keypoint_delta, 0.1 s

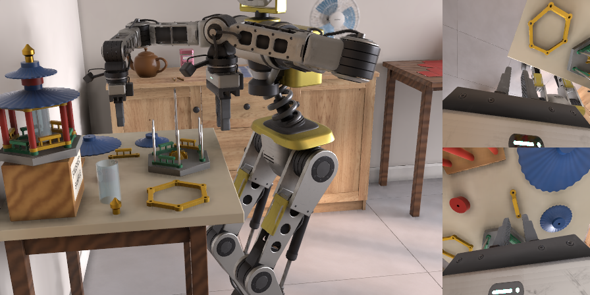R -312 442 1540, 1 100 0, -14 0 99, 26. L -3 344 1163, 0 100 0, -27 0 96, 22. Base. Camera 1358, -1 33 94, 100 2 0

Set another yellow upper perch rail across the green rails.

R499543501500500499500500499 L500500500 B500500500
